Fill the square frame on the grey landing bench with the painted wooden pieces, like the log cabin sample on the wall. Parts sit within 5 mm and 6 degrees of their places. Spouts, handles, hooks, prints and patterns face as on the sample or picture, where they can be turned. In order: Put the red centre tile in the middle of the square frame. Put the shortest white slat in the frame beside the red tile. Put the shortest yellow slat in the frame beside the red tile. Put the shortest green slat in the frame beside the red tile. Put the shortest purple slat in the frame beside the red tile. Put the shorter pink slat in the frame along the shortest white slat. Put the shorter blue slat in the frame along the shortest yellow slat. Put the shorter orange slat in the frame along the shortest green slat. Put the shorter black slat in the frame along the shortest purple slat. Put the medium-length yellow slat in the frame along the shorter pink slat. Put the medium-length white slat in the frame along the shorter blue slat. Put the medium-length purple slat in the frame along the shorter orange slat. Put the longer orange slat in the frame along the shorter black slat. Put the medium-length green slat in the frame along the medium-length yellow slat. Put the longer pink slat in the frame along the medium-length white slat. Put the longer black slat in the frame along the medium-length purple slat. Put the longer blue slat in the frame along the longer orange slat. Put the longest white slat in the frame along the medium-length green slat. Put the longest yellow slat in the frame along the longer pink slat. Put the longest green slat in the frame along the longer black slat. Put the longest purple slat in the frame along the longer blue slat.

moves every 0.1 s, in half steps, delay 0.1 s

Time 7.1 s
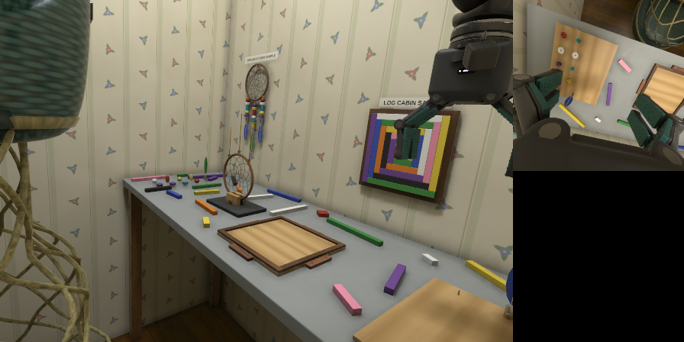C511 R566510342500600500438499578112e522340338

hold
B500500505
B500500519
R499500504 B500500537
B500500551
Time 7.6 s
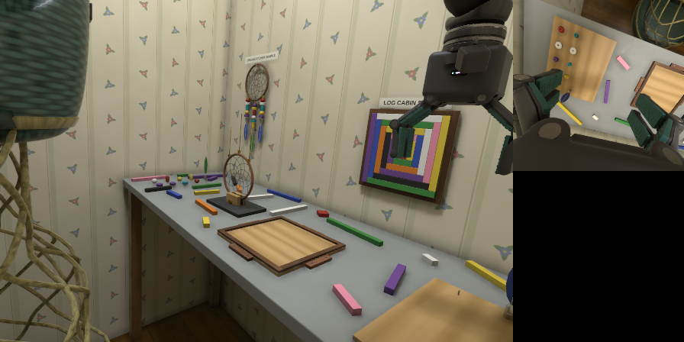C511 R567510352499600501433499575112e523340345

R499498507 B500500561
B500500564
B500500561
B500500553
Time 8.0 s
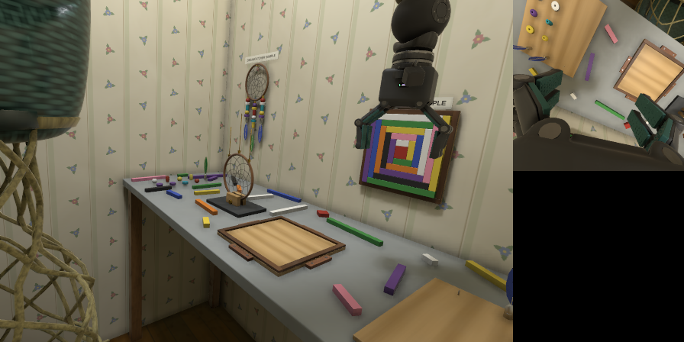C511 R564510387499600500421499561112e522340372

B500500539
B500500521
R500500496
R500500493
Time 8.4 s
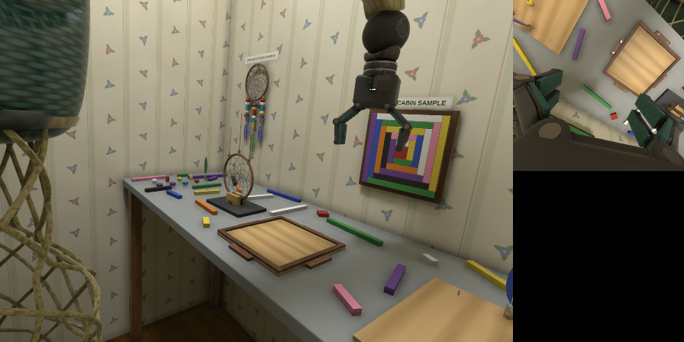C511 R561510401499600500416500555112e521340383

hold
hold
hold
hold
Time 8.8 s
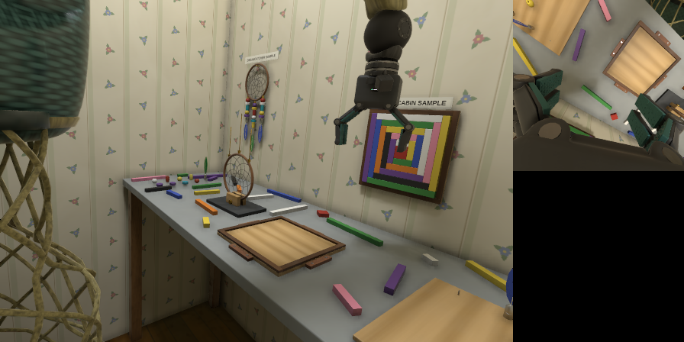C511 R561510400499600500416499555112e521340382

hold
hold
hold
R499500503500500500460
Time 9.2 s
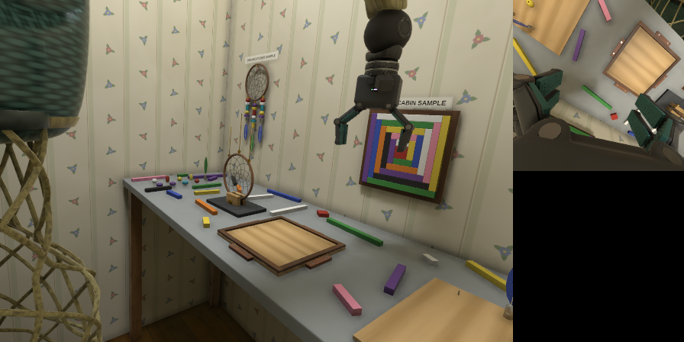C511 R561510400499600500417499555112e521340382

R498508513500504500460
R499522529500508500460
R498540555500518500460
R497556577500526500472
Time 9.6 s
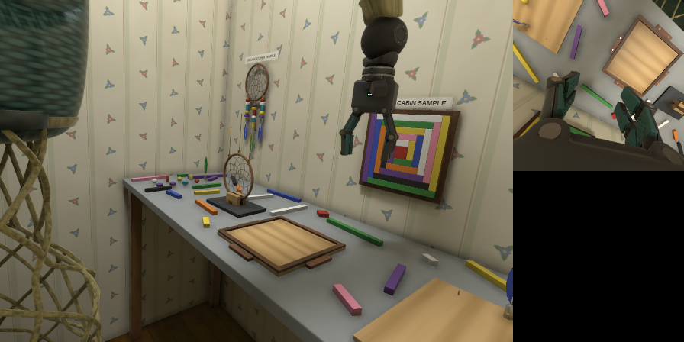C511 R561515406499600500421499561057e522344388

R498566588499534498500
R498568593501540497500
R496568594502544499500
R496568594502546499500
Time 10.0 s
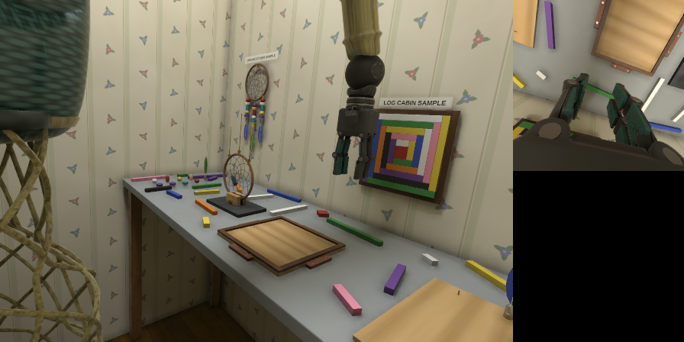C511 R560529426499600500441500581044e522359409

R498568593502546499500
R499568594502544499500
R496568594502544499500
R498566593501542497500
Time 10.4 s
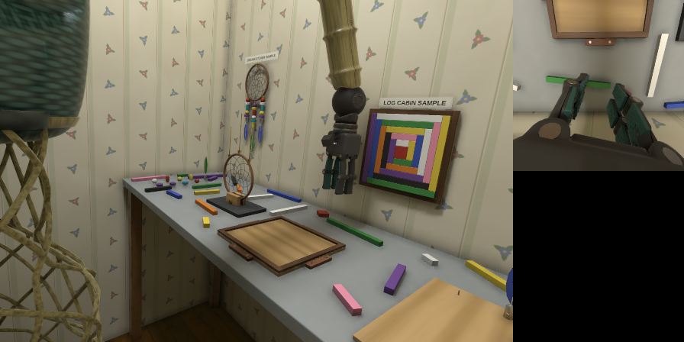C511 R560545446499600500471500596044e516376428

R497564591501538497500
R497562584503532498500
R499550559503522498500
R500532535502512499500
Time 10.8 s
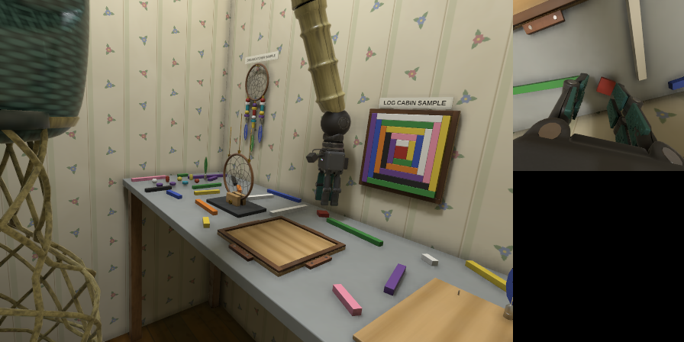C511 R559558463500600500495500600044e509392442

R502514515
hold
hold
hold
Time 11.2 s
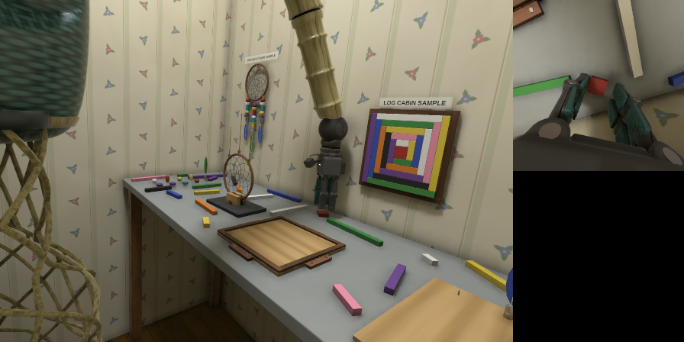C511 R559560465500600500496500600044e509395443

R499508498
R498516497500502500500
R498522497
R499520498
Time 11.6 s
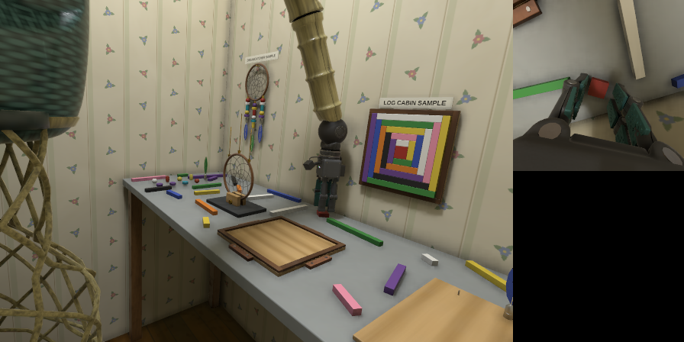C511 R559563464500600500497500600044e510397443

R499516498
R499510498
hold
R498502501500500500460
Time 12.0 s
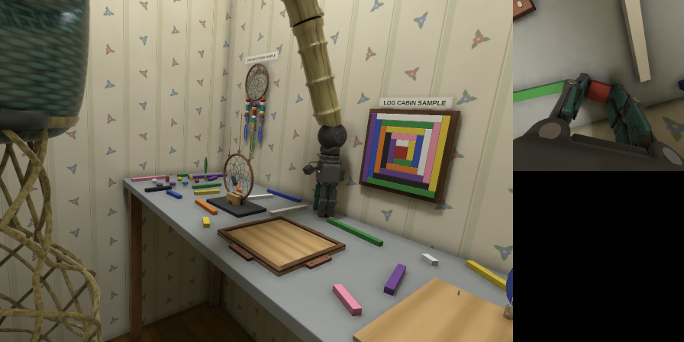C511 R559565464500600500497500600044e510399443

R498500501500500500460
R500500500500500500460
R500500500500500500490
R499498498500500500490
R498486497500500500490
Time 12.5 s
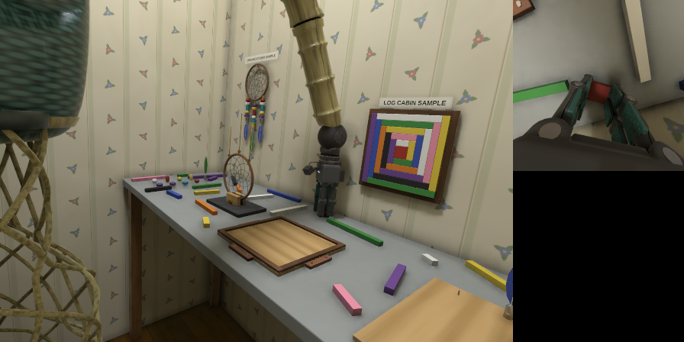C511 R559566464500600500497500600032e510399443

R492472491500504500500
R468466456500518500500
R441466419500532500500e498436478
R428472401500542500500e508436467
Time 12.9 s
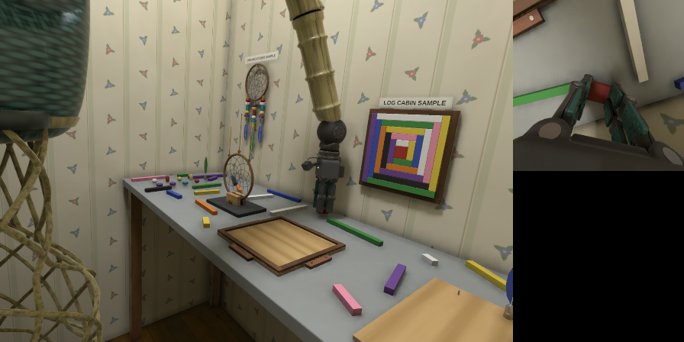C511 R555560458500600500506500600032e510389440

R428480401498548501500
R431490402498552501500
R432496403498554501500
R431498402499552503500
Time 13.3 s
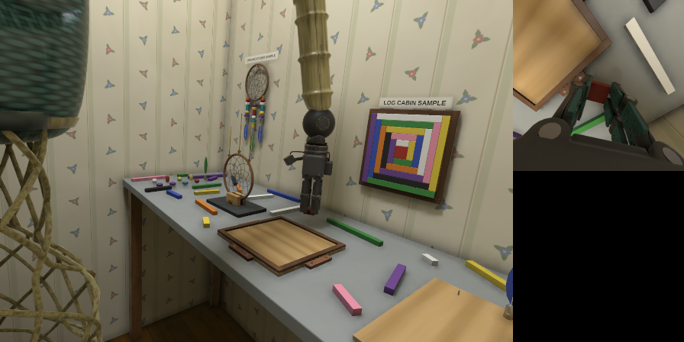C511 R539556436501600500542500591032e518380428

R429500403499550503500
R431506406500546500500e601508385
R437512412500540500500e591524393
R453516438501526502500e568532419
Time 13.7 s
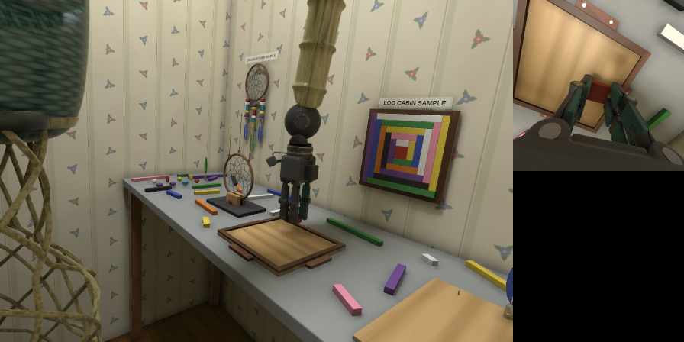C511 R524557416501600500571500570032e539381404

R471516464499514503500e543530451
R486510485498508501500e518518480
Re506506494
hold
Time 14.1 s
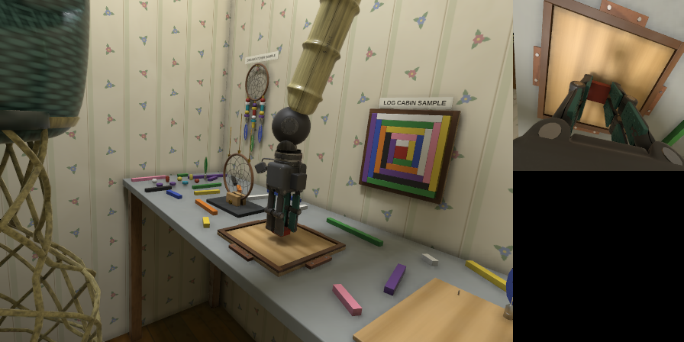C511 R519560409500600500578500562032e545385397

hold
R501506502
R502512503500498500500
R502516503
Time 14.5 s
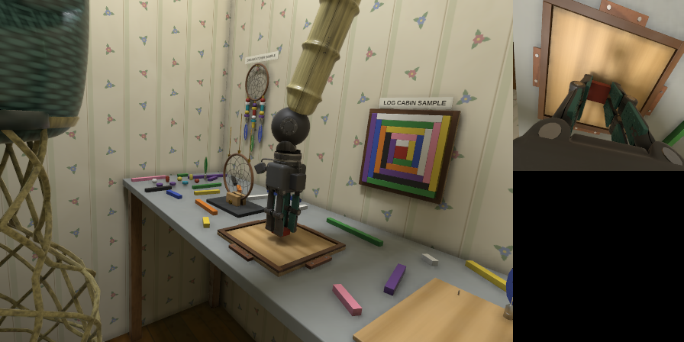C511 R519560409500600500578500562032e545386398

R499514503
R498508501
R500506500
hold
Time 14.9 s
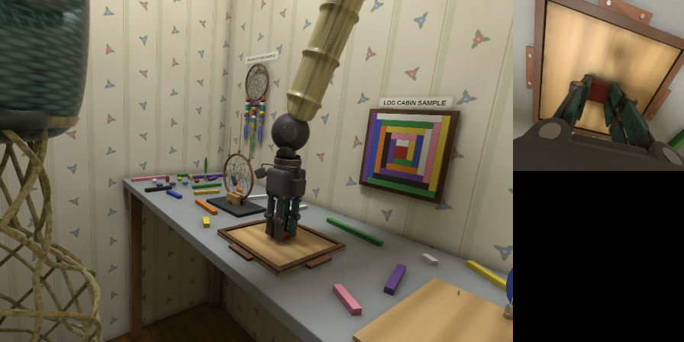C511 R519563409500600499578500563032e546388398

R500502500500500500513
R498500501
R498500501
hold
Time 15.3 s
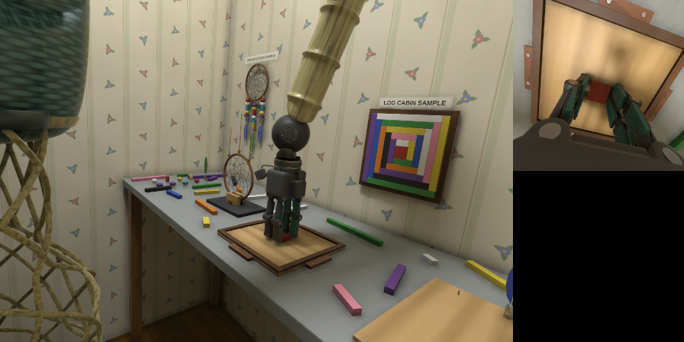C511 R520564410500600500578500563045e546389398

R500496500
R502482499
R511464498
R545454493
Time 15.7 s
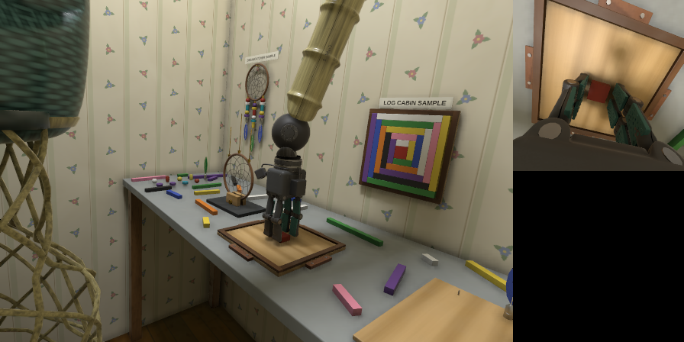C511 R520561409500600500578500563045e545385398

R583458487500502500484
R612472483
R627486481
R628496480500502500500
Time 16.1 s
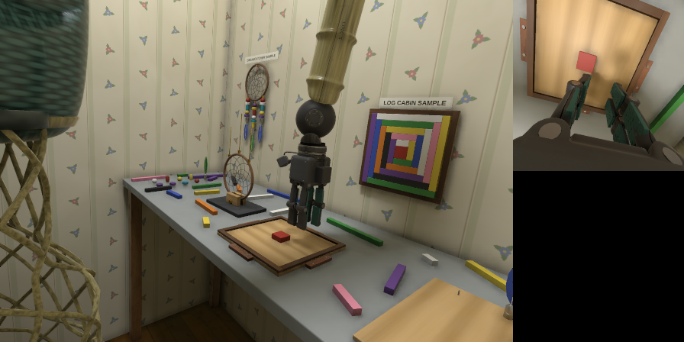C511 R539554406499600500578500562029e539376400

R628500480500506500500
R627504481499520498500
R627508481499534498500
R625512482499542498500
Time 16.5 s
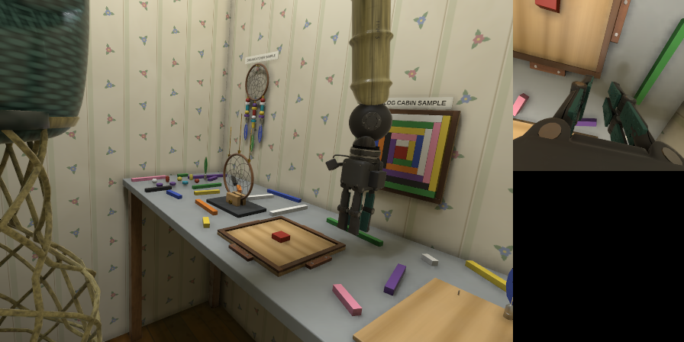C511 R567554402499600500584501554029e538381407

R624516481499544498500
R621518480499542498500
R611518482501536497500
R583516487501524497500
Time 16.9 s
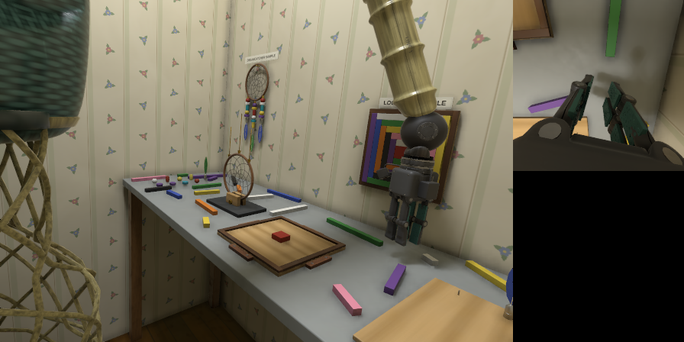C511 R594558398498600500597502525029e539396413

R553512491501514497500
R523504495
R503500498499502498500
hold
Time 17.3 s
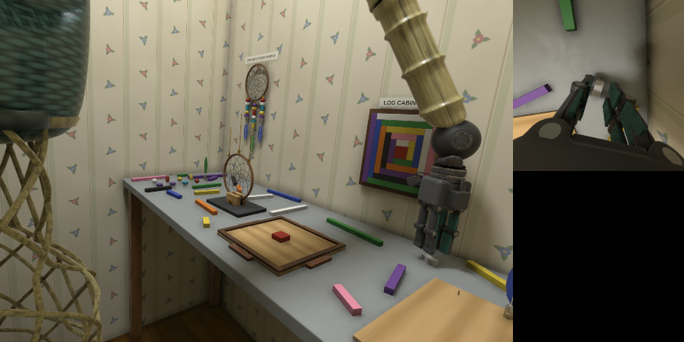C511 R604560396499600500599501516029e541401413

hold
R500508500
R499516498
R497520499
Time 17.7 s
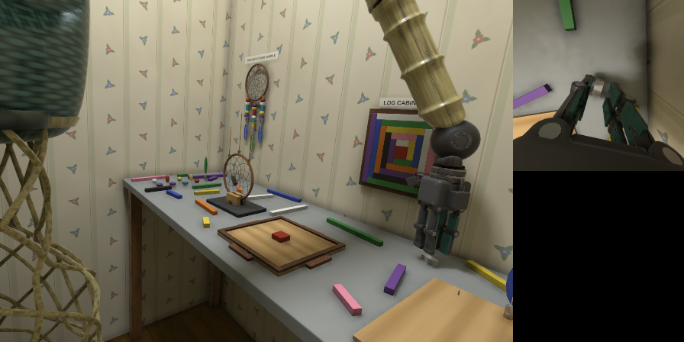C511 R604560396499600500599501516029e541401413

R497518499501500497500
R497514499
R497510499
hold
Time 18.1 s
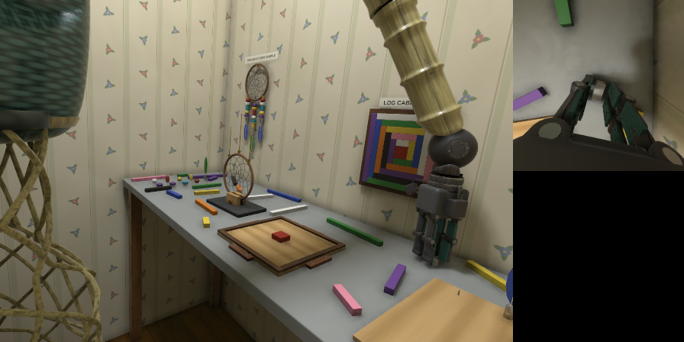C511 R604565396500600500599500516029e543404412

R498502501500500500471
hold
R500498500
hold
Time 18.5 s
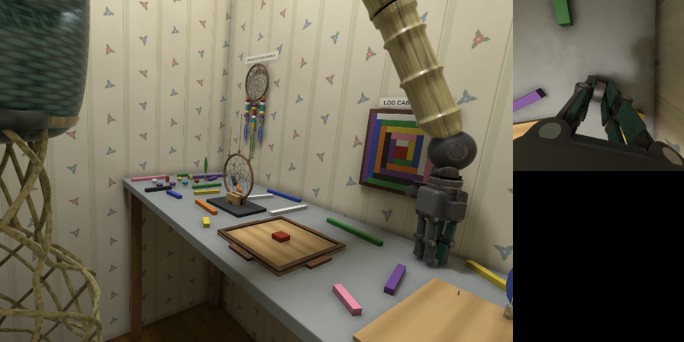C511 R604565396500600500599500516015e543405412

R498496501
R496486500
R488474503
R447466513498492504500
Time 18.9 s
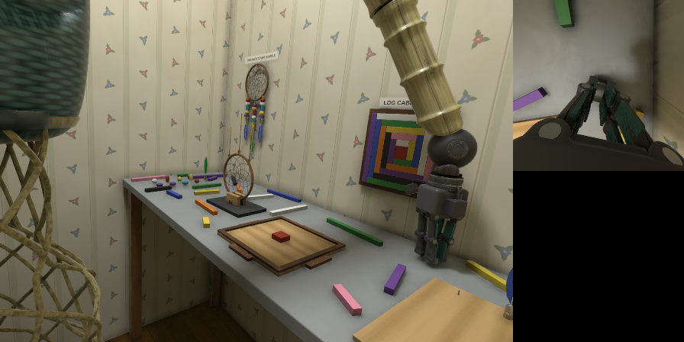C511 R603563396500600500599500516015e542402412

R404464523495484508500
R386470528494480509500
R383476527493478511500
R383484527492476514500
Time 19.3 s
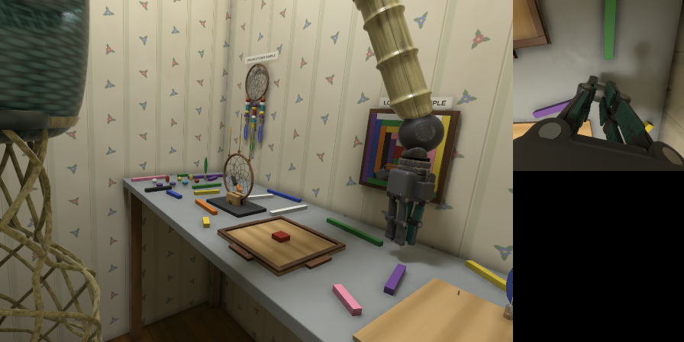C511 R581556402495600496595506529015e533390419

R383490527492476514500
R384494529494476513500
R381496528494474513500
R383500527495476515500e447492547
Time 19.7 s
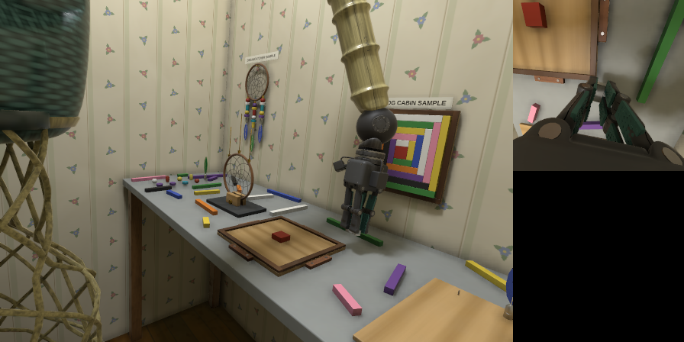C511 R556555408487599489587516546015e522385428

R384502529497478514500
R387506527496480512500
R397510523497482511500
R424514518498488508500
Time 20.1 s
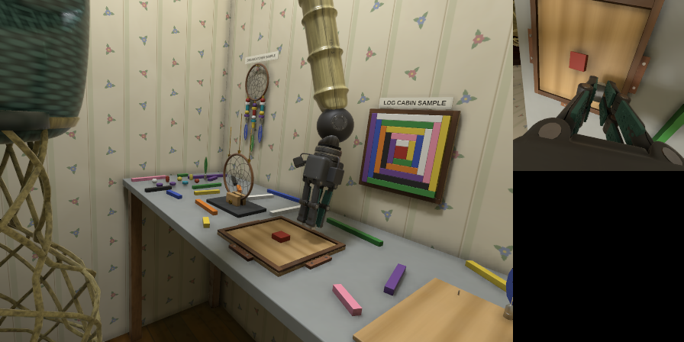C511 R532556413481597484578525558015e512385436

R455514511500494504500
R482510504
R496504500
hold
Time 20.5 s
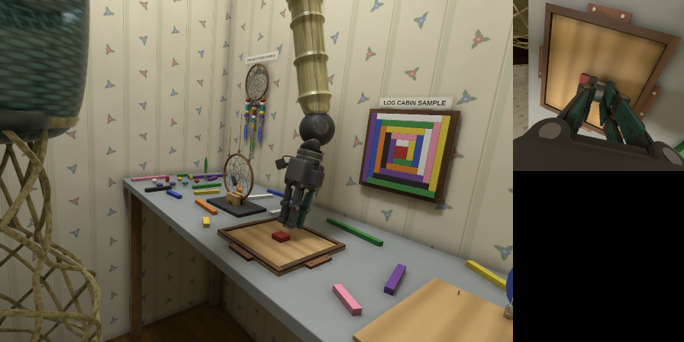C511 R526558415479597484576526560015e511386438

hold
R498508501498498501500
R498516501
R497516499
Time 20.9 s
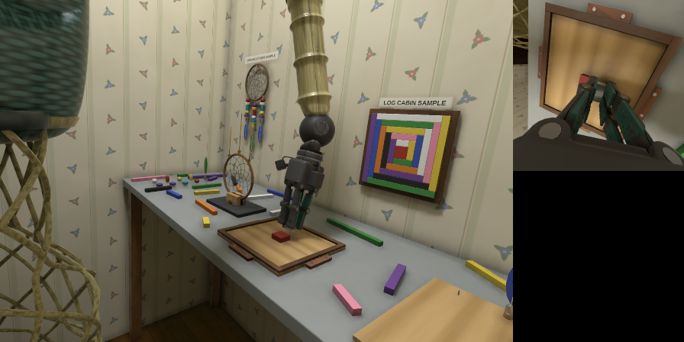C511 R525560415479596483575527561015e511388439

R499512498
R499508498
R497506499
R497504499
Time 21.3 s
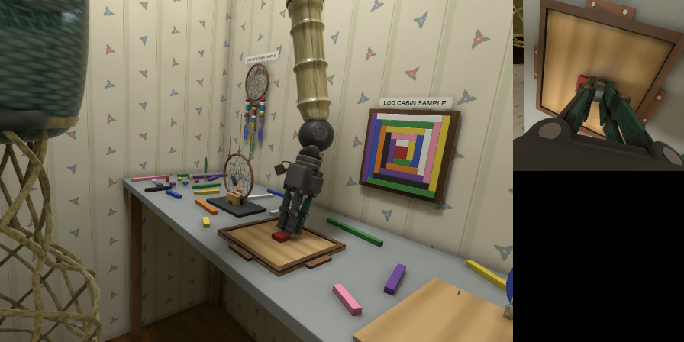C511 R525562414479596483575527561015e512390438

R498502501500500500513
hold
hold
R499500498
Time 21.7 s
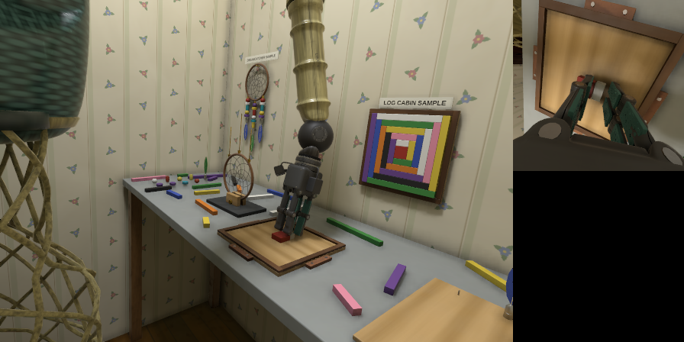C511 R525563414479596483575527561029e512390439

R499498498
R497486499
R486474504501502497500
R445470517503512493500
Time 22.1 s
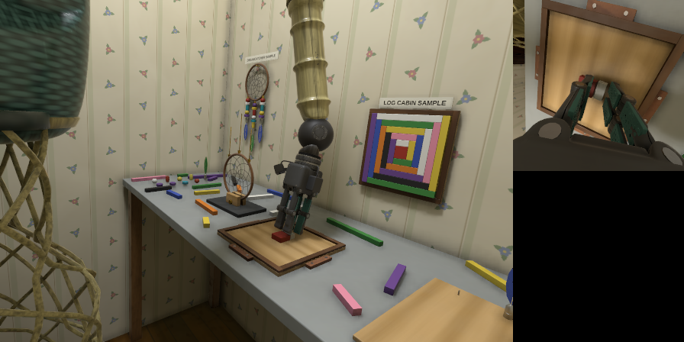C511 R524560415480596483575526560029e511387438

R402472527504520488500
R382478530506526482500
R379486529506530482500
R382496530507532484500e591506426
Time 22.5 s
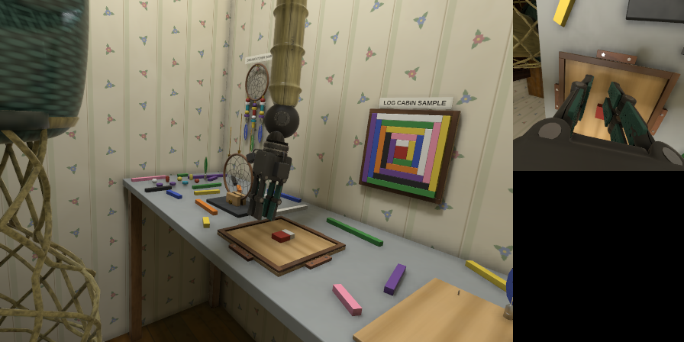C511 R501555421489599490588515546029e513378432

R388502531509530485500e607542423
R392508531512528488500e590570445
R397514530510524489500e561584477
R423518524507516493500e534574498
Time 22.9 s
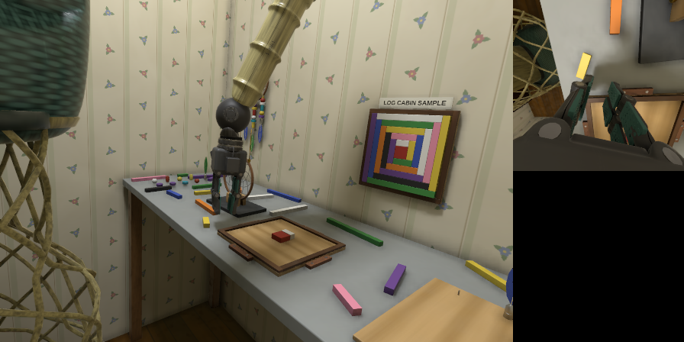C511 R478557427498600497596503527029e530390422

R453520512505510497500
R482514504
hold
hold
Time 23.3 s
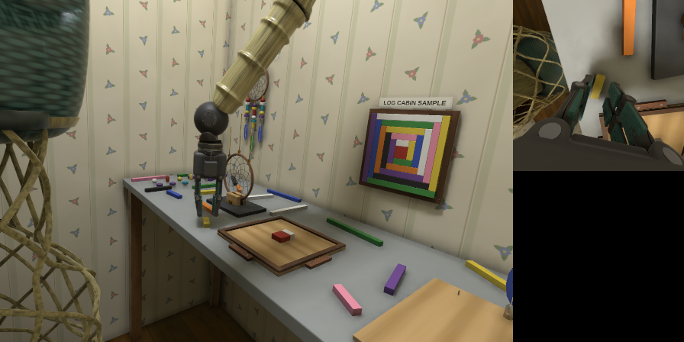C511 R472559429499600500597501523029e532398423

R498500501
hold
hold
R499508498
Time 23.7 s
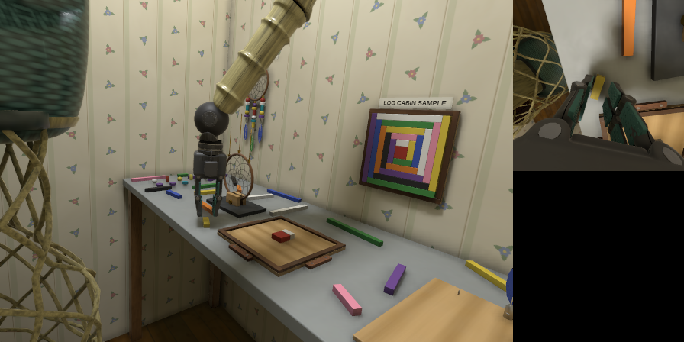C511 R471559429499600500597501523029e532398423

R498518497
R498522497
R499520498
R500516500
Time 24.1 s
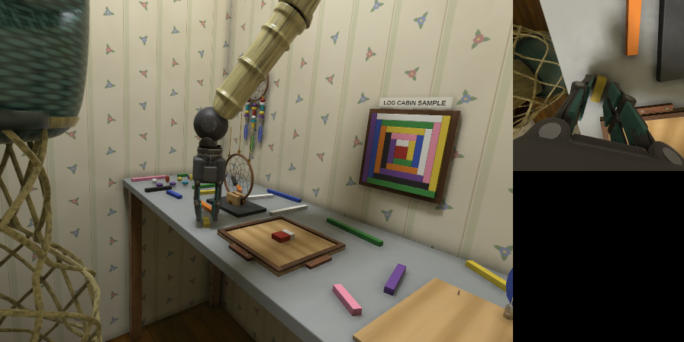C511 R471563429499600500597501523029e533403423

R498510501
R498506501
R500502500500500500471
hold
